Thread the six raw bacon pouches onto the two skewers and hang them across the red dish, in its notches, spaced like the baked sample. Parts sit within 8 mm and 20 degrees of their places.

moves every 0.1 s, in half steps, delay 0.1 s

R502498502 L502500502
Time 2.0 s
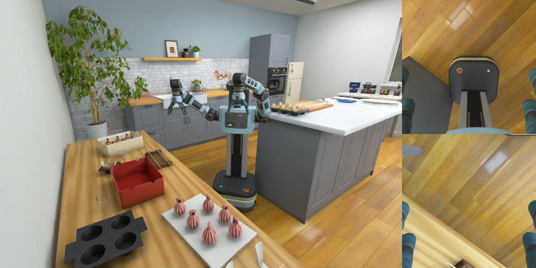C519 R451580619500600500596500473112t519434631i519566631m481566631r481434631e464560685 L560570571500600500404500527112t519566631i519434631m481434631r481566631e611547619

hold
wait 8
R502496502 L505496503
R502486502e500488498 L505486503e500488498
R504472501e500472498 L504472501e500474498
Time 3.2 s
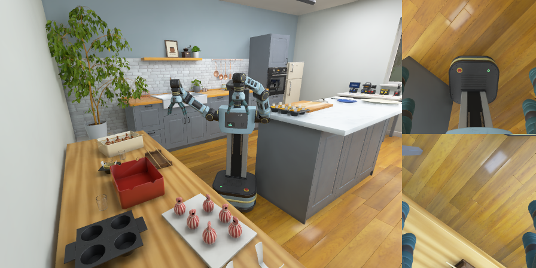C519 R451580619500600500596500473112t519434631i519566631m481566631r481434631e464560685 L560570571500600500404500527112t519566631i519434631m481434631r481566631e611547619

R504456501e500456498 L502456502e498458498
R504442501e502446498 L502444502e493452497
R502430502e505438493 L502432502e487452496
R502432502e503438495 L502434502e489450498
R502434502e503440495 L502436502e491450497
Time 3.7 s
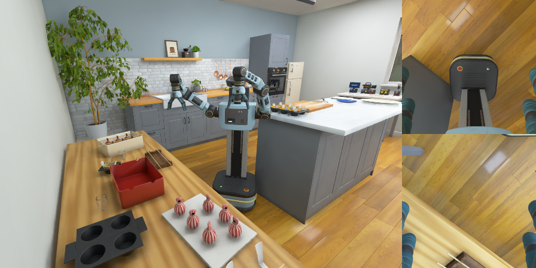C519 R451568619500600500596500473112t519434631i519566631m481566631r481434631e464549685 L560558571500600500404500527112t519566631i519434631m481434631r481566631e610537619

R502440502e502444498 L504442501e496448499
R502442502e500444498 L504444501e498448498
R502444502e500446498 L504444501e498446498
R502446502e500446500 L502446502e500446498
R504444501e500444498 L503444504e498446498
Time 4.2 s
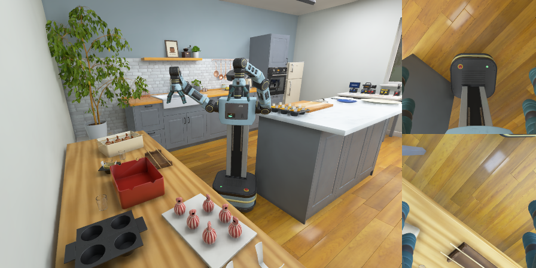C519 R451556619500600500596500473112t519434631i519566631m481566631r481434631e464537685 L560546571500600500404500527112t519566631i519434631m481434631r481566631e610525618

R504442501e502444498 L503444504e498448498
R504442501e502444498 L505444503e498448498
R502444502e500446498 L504446501e498448498
R502446502e500446500 L504448501e500446498
R502452502e496450501 L502452502e504444499
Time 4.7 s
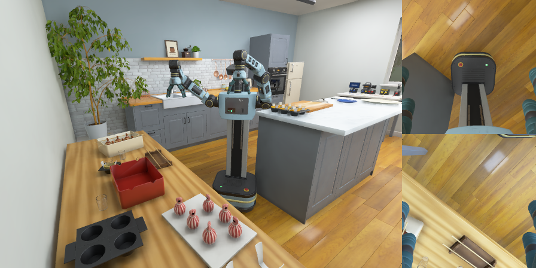C519 R451545619500600500596500473112t519434631i519566631m481566631r481434631e464528685 L560536571500600500404500527112t519566631i519434631m481434631r481566631e610516618

R503462504e494456503 L502462502e508446501
hold
hold
R502496502
hold
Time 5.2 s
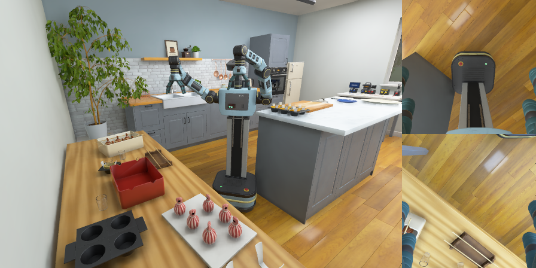C519 R451540619500600500596500473112t519434631i519566631m481566631r481434631e463520686 L560530571500600500404500527112t519566631i519434631m481434631r481566631e611506619

L505498503
hold
hold
hold
R504498501 B504502497
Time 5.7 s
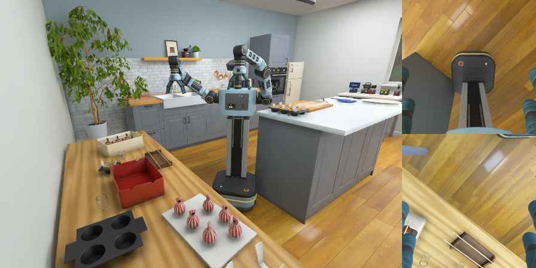C519 R451540619500600500596500473112t519434631i519566631m481566631r481434631e463520685 L560530571500600500404500527112t519566631i519434631m481434631r481566631e611506619

B510504493
B516506489
B521507486
B526509482
B532511478
